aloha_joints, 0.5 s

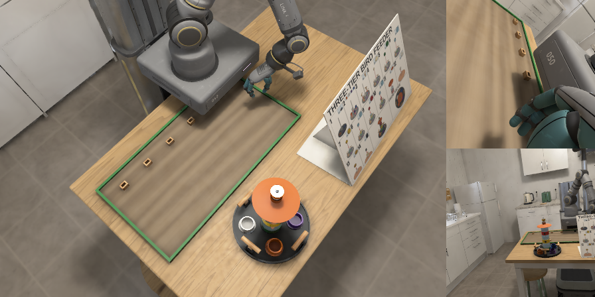R joints -51 27 -16 131 -4 59 166, 248 83 91, 0 -1 -100, -62 -78 1, 26, tips 12 20 105, 20 59 106, 5 59 105. Torso joints 558. Base. Camera 652 -477 1001, -35 32 -88, 76 64 -7
[-0.890, 0.470, -0.276, 2.278, -0.070, 1.036, 2.904, 0.32, 0.012, 0.020, 0.105, 0.020, 0.059, 0.106, 0.005, 0.059, 0.105, 0.558, 0.000, 0.000, 0.000]

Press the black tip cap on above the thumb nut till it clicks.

[-0.901, 0.517, -0.245, 2.243, -0.012, 1.030, 2.932, 0.33, 0.012, 0.020, 0.105, 0.020, 0.059, 0.106, 0.005, 0.059, 0.105, 0.558, 0.000, 0.000, 0.000]
